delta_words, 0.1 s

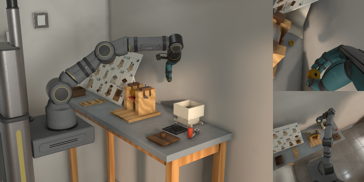R 156 422 1657, 0 100 -1, -3 1 100, 18, tips 13 23 104, 20 53 105, 6 54 105. Base. Camera 610, 0 28 96, 100 1 0

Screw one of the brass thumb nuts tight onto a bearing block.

R left 21 up 17 near 1 ccw 12 close 15t501512497i499493498m500493498 B500500500
